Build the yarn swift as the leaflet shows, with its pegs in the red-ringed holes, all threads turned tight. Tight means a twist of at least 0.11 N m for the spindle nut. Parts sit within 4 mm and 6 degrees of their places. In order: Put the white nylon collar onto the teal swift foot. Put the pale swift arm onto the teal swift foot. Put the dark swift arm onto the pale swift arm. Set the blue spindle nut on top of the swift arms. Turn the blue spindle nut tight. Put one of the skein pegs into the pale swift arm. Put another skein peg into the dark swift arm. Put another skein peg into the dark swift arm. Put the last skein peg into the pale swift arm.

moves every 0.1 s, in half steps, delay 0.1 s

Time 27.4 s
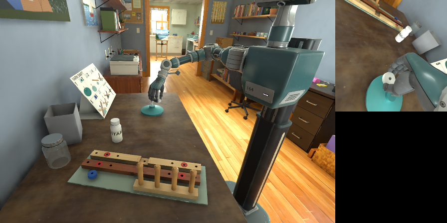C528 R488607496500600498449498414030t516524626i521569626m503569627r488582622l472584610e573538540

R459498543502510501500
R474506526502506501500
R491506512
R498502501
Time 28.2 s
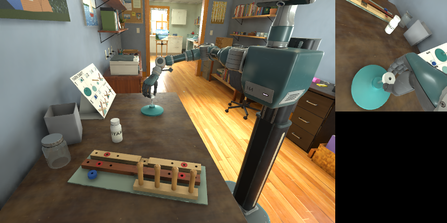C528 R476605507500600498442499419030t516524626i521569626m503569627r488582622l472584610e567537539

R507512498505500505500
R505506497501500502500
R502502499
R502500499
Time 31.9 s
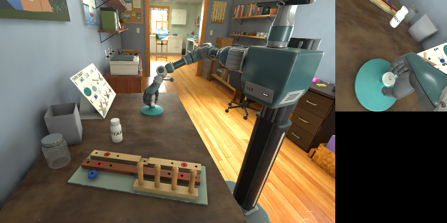C528 R477620507496600500441498419047t515514625i521576626m503575627r488582622l472584610e565538538

Rt500504500i500502500m500503499
Rt500510501i501500500m501500499
Rt500510501i500498500m501499499
hold
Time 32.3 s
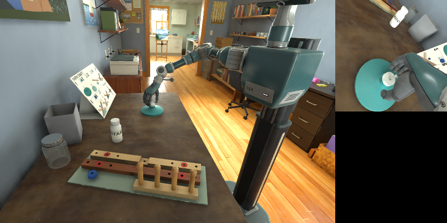C528 R477620507496600500441498419060t515507624i521582626m503581626r488582622l472584610e565538538

Ri500499499
hold
Rt500501500
hold
R502494499t500502500i500497500m500497500r500497500l500498500
R502476499t500503500i500499500m500499500r500495500l500494500
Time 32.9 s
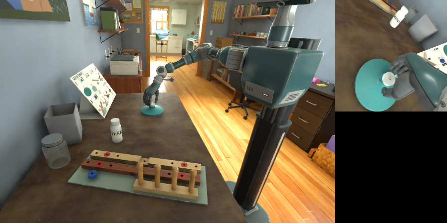C528 R477620507496600500441498419052t515513625i521580625m504580625r488582622l472584610e565538538

R503456497t500515498i500493499m500496499r500495500
R503440495500498500500t500503500i500498500m500498500l500498500
R505432489t500511498i500493499m500495499l500499500e515502504
R510436472500496500500t500495501i500501501m500499501e520506503
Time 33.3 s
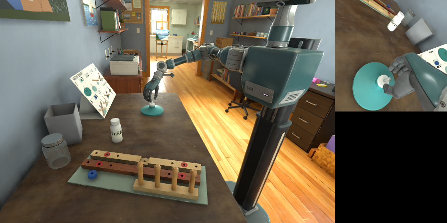C528 R477610507496600501442498418040t515521624i521575625m504577625r488577622l472579610e568537539

R518446449500494500500
R525472424500492500500
R528498404501490498500m500501500
R527510391499488498500
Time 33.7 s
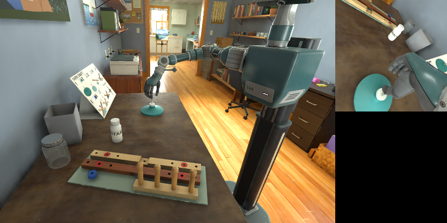C528 R481601495496600501446498416043t515518625i521576626m504576626r488577622l472578610e571537539

R526512389498488499500
R523512390500488500500
R517512389500488500500
R514512388498486499500
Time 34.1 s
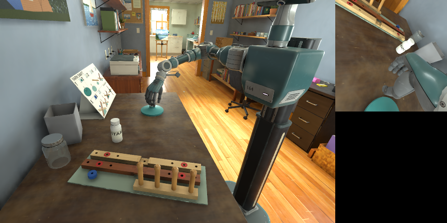C528 R486604472497600500454499411044t515518625i521576626m504577626r488577622l472578610e564536538

R509514389498486499500
R505514388500486500500
R503512389501486498500
R499512388498486499500
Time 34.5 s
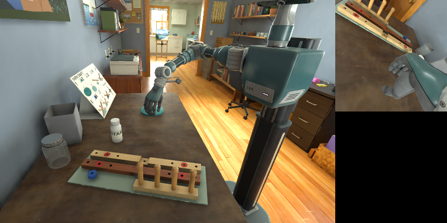C528 R487607451498600500462499408044t515518625i521576626m504577626r488577622l472578610e549536532

R495512389498488499500
R490514390500488500500e414504434
R484512390500488500500e417502424
R480512391500486500500e421502417
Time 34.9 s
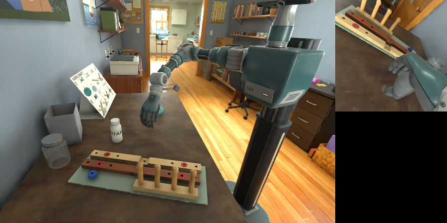C528 R485611424499600499472499404044t515518625i521576626m504577626r488577622l472578610e530537519

R479514393498488499500
R475512394500488500500
R472510395500490500500
R469514399500492500500
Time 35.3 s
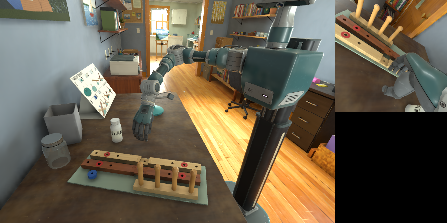C528 R481613404500600499480499402044t515518625i521576626m504577626r488577622l472578610e514538500

R469516409499492502500
R477520432499494502500
R486522459498496499500
R494516482
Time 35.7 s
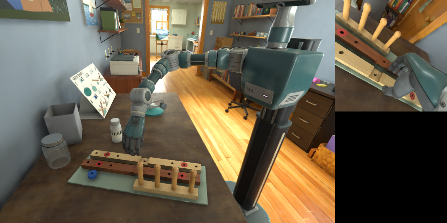C528 R474618384501600499486500401044t515518625i521576626m504577626r488577622l472578610e506543481

R499504496499500502500
hold
hold
hold
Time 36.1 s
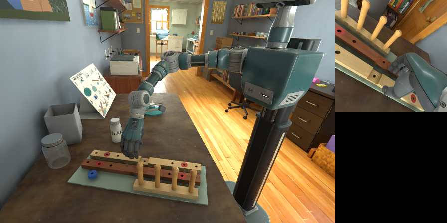C528 R473619383500600499487499401044t515518625i521576626m504577626r488577622l472578610e505544479

hold
R502516501
R503534503499500498500e502516494
R503540503
R501532502
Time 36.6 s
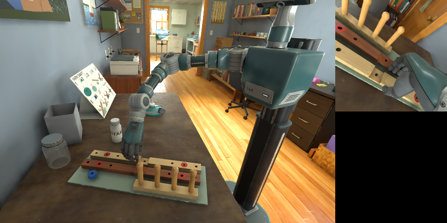C528 R473624383502600498487499401044t515518625i521576626m504577626r488577622l472578610e505546478

R505524505
R504516507
R504512509
R503510511
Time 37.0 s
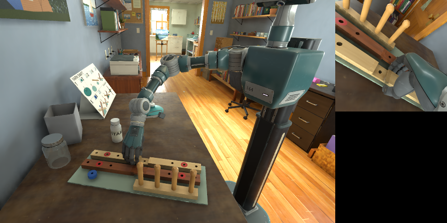C528 R473629384502600498487498401044t515518625i521577626m504577626r488577622l472578610e506549478

R504506507
Ri500499499
hold
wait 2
Rt500504499i500501500m500496499r500497500l500498500
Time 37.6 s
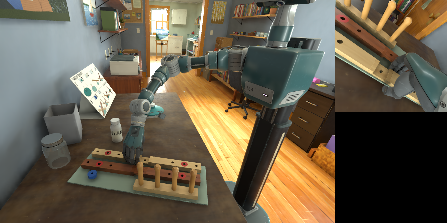C528 R473630386502600498486498401044t515517625i521576625m504577626r488577622l472578610e506550479

Rt500506500m500494500r500494500l500496500
hold
Rt500504500m500501500r500494500l500496500
Rt500505500r500494500l500496500
Rt500501499m500499499r500499500
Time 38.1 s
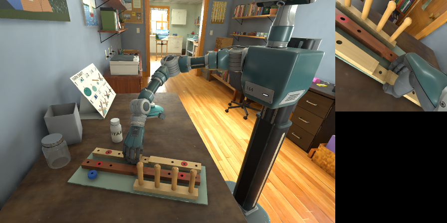C528 R473630386502600498487498401037t515523625i521577625m504573626r488571622l472574610e506550479

Rt501514497i500494500m500493499r500498499
Rt502527491i500487498m500489498
R502500499t503536486i499482496m500489497r500494498
Rt503533487
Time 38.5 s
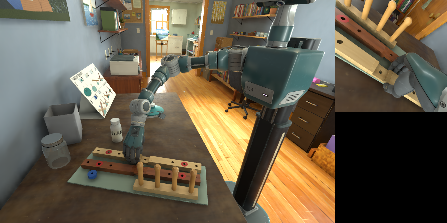C528 R473630386502600498487498401031t516526624i521573625m504572625r487571622l472571610e506550479

Rt503533487i499484497m500486496r501493498l500498500
hold
Ri500484496
Rt503534486m501487496
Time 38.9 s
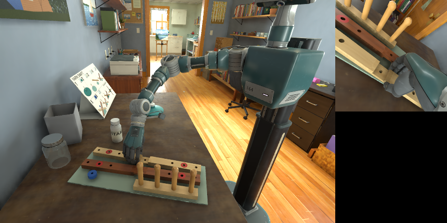C528 R473630386502600498487498401030t516527624i520572625m503571625r487571622l472570610e506550479

hold
R504500501
hold
hold
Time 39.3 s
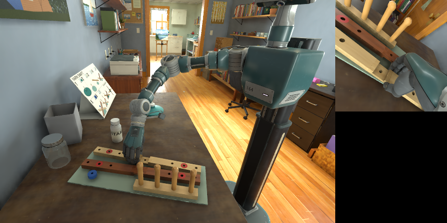C528 R473630386502600498487498401030t516527624i520572625m504571625r488570621l472569610e506550479

hold
hold
Rt501534486r500495499
hold
hold
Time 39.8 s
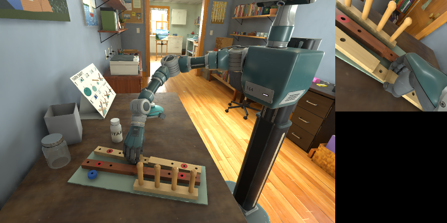C528 R473630386502600498487498401030t517527624i520572625m504571625r487570621l472569610e506550479

R503476503
R504450509
R503430511
R505422512500502500500t500534486e503460526
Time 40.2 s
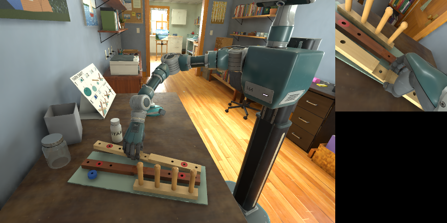C528 R474624387501600498487498401030t517527624i520572625m504571625r487570621l472569610e507547481

R503412511500506500500e504454524
R502404517500512500500e508450531
R503402534500518500500e516452548
R506408555501522498500e528458559
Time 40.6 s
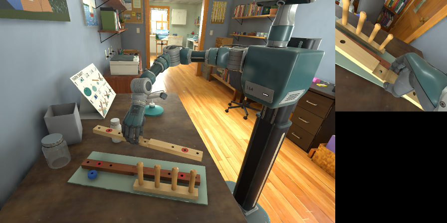C528 R474608390501600498482498402030t517527624i520572625m504571625r487570621l472569610e508538488

R504420578499526498500e539468572
R504438592499528498500e550478582
R505454603499528498500t499533486
R506470607501528496500
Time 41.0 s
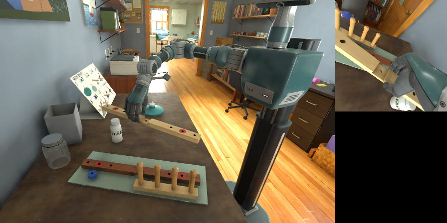C528 R474590409501600497462498408030t517527624i520572625m504571625r487570621l472569610e516530503

R504478609501530496500
R506486609501532498500
R505494611501532498500e577512568
R505498611499532498500
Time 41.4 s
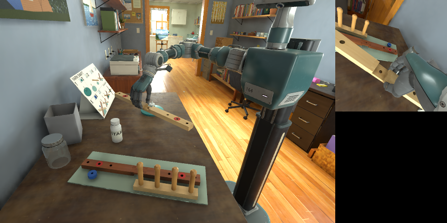C528 R475586429502600497444499417030t516527624i520572625m504571625r487570622l472569610e531532520

R505504611499534498500
R505508611501534498500
R505506611501532498500
R505508611499532498500
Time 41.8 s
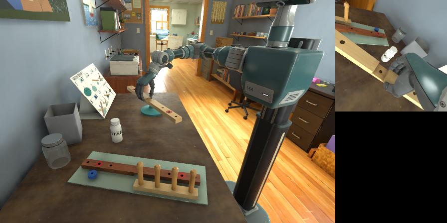C528 R475587457503600495424499435030t516527624i520572625m504571625r487570622l472569610e549535532

R505512611499532498500e576518527
R505512611501532498500e567522520
R506514609500530500500
R506518609498528499500
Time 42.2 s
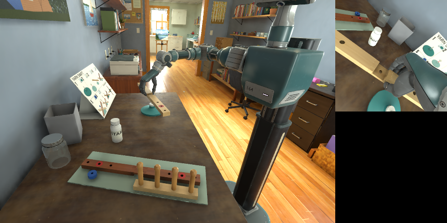C528 R475590478503600494412500453030t516527624i520572625m504571625r487570622l472569610e565539538

R506522609498528499500
R504526607500526500500
R504534600501522498500t498533486i501484496m501486495e534512503
R505540590500520500500
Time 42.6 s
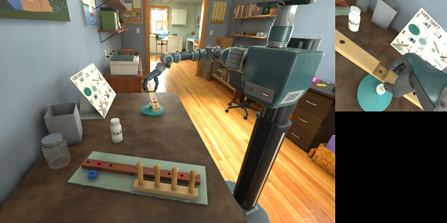C528 R476596504502600492404500474030t516527624i520572625m504571625r487570622l472569610e576540540

R504542561500514500500
R504540532500510500500
R500522508
R502506501
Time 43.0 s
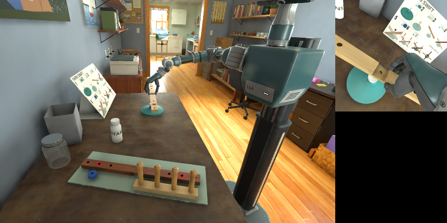C528 R476605516501600491401500483030t514527624i522572625m504571625r487571622l472569610e580542540

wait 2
Rt501534486i499486496r500495499
hold
R501496496
R499496496
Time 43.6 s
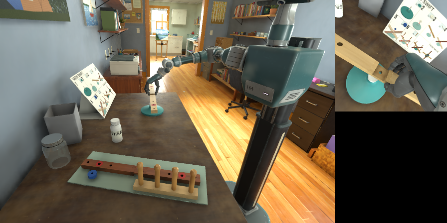C528 R476605516501600491401500483030t514527624i521572625m504571625r487571622l472569610e580542540

hold
hold
hold
R499502496501496504500e498516499
R498508493502494509500t502534486
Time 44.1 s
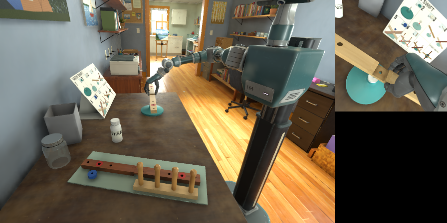C528 R476605516501600492401500483030t514527624i521572625m504571625r487571622l472569610e579542540

R498508493
R501504496501498502500
hold
hold
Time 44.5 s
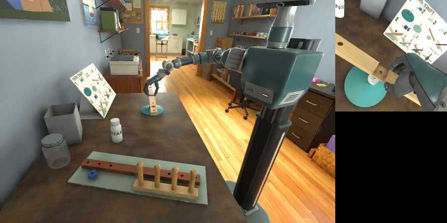C528 R475607515498600493402496480030t515527624i521572625m504571625r487571622l472569610e580544540

hold
R502502499
R504508499
R505510497
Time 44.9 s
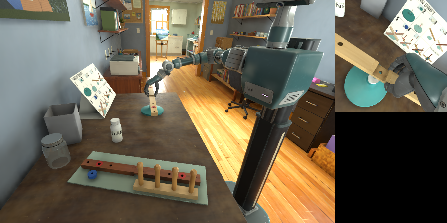C528 R475607515498600493402496480030t515527624i521572625m504571625r487571622l472569610e580543540

R503508497
R501510498
R501512498
R502508499
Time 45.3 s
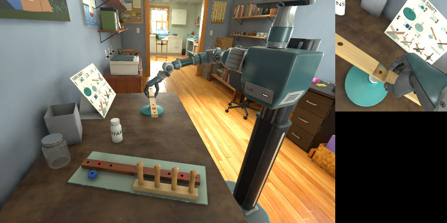C528 R475610515498600493402496480030t515527624i521572625m504571625r487571622l472569610e579543540

R501504496
R503502497t503534486i499485496m500486494
hold
R504498499
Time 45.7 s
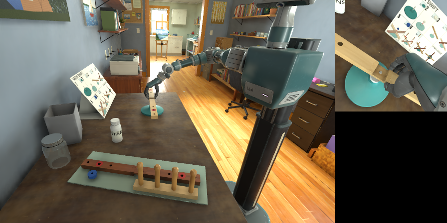C528 R475612515498600493402496480030t515527624i521572625m504571625r487571622l472569610e578543540

hold
R502500499
R501500498
R501500498
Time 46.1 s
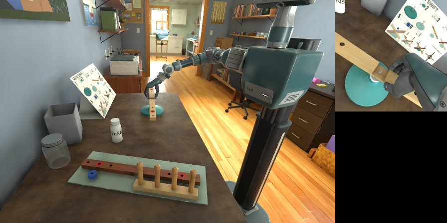C528 R475612515498600493402496480030t516527624i520572625m503571625r487570622l472569610e579543540

R501500496
hold
hold
hold
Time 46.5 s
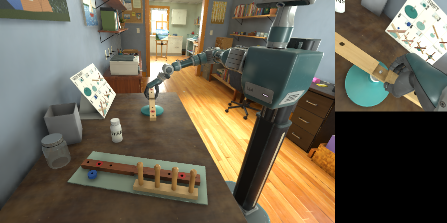C528 R475613515498600493402496480030t516527624i520572625m503571625r487570622l472569610e578543540

R501506498500496500500
R501514498500494500500
R501516498500494500500t501534486r501496500
R501510498
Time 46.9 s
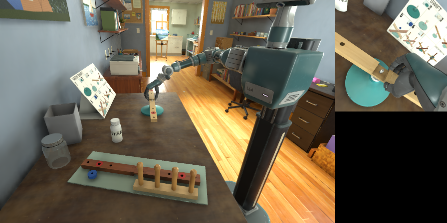C528 R475615515498600493403496477030t516527624i520572625m503571625r487570622l472569610e577543540

R501504498
hold
Rr500494499
hold
R502498499t500526491i500488497m501489496r500496499
Rt500509498i500496499m500496499r500499500
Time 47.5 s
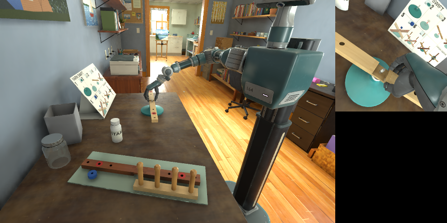C528 R475616515498600493403497476030t516526624i520572625m503571625r487570622l472569610e576543540

Rt500499500i500501500m500501500r500501500l500501500
Rt500499500i500501500m500501500r500502500l500502500
Rt500499500i500502500m500502500r500503500l500503500
Rt500499500i500502500m500502500r501503500l500503500
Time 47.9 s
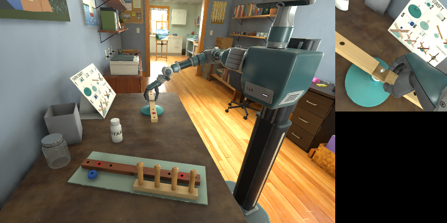C528 R475616515498600493403496477033t516524624i520573625m503572625r487571622l472570610e577543540

Rt500494500i500506500m500505500r501506500l500507500
Rt499492499r500505499l500507500
Rt499494500i500503500m501502500r500503499
Rt500498500i500499500
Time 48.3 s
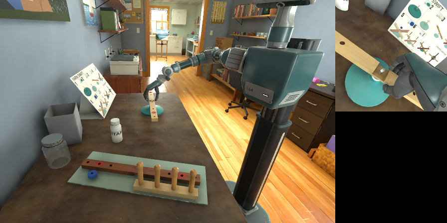C528 R475616515498600493403496477043t516519624i521579625m503577625r488577622l472577610e577543540

Ri500497500
Rt500501500l501500500
hold
hold
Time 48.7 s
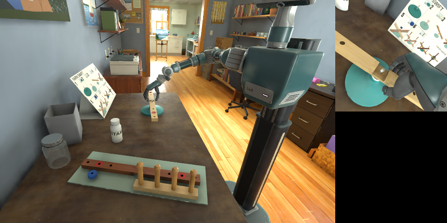C528 R475616515498600493403496477045t515517624i521577625m504577625r488577621l472579610e577543540

R501478496
R502458494500498500500r500499500
R502452486500496500500e508506500
R501456471500494500500
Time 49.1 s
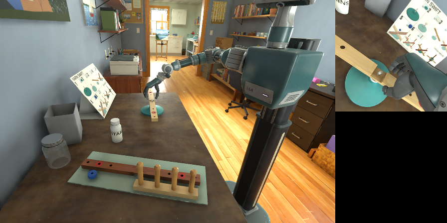C528 R475611515498600493403496476044t515517624i521576625m504577625r488577621l473579610e578543540

R498466439500490500500
R497478410500486500500
R494488393502480501500
R495494389502478501500e449496490
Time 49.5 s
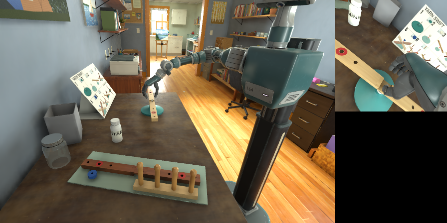C528 R475605501498600493405496468044t515517624i521576625m504577625r488576621l473579610e576542540

R495498387500476500500
R495498387500476500500
R498502385502474499500
R498502385502472501500
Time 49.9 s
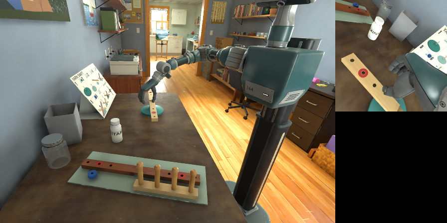C528 R473604477500600494413497451044t515517624i521576625m504577625r488576621l473579610e564540537

R497504387500472500500
R497506387500472500500
R497504387502470501500
R499504388501470502500
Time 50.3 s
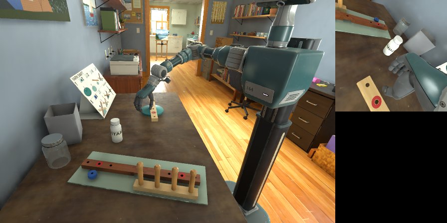C528 R472606453502600495425498434044t515517624i521576625m504577625r488576621l473579610e546536531

R499504390499470502500
R499506390500470500500
R497506387501470502500
R497508387501470502500e428492421
